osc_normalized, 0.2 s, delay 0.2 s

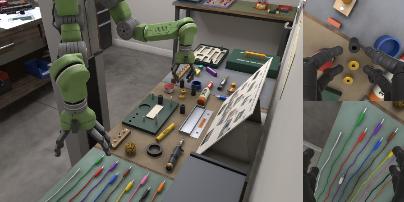R 336 -465 993, 0 0 -100, 86 51 0, 126, tips 18 -74 147, 18 74 147, -18 74 147, -18 -74 147. L 371 204 920, 0 1 -100, 85 52 0, 36, tips 18 26 147, 18 -26 147, -18 -26 146, -18 26 146. Base. Camera 792 -871 1551, -40 73 -56, 87 49 1

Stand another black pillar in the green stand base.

[0.000, 0.000, 0.000, 0.000, 0.000, 0.000, -1.00, 0.000, 0.000, 0.000, 0.000, 0.000, 0.000, 0.000, 0.000, 0.000, 0.000, 0.000, 0.000, -0.001, -0.003, -0.037, 0.000, 0.000, 0.000, 0.43, 0.000, 0.000, 0.000, 0.000, 0.000, 0.000, 0.000, 0.000, 0.000, 0.000, 0.000, 0.000, 0.000, 0.000, 0.000]
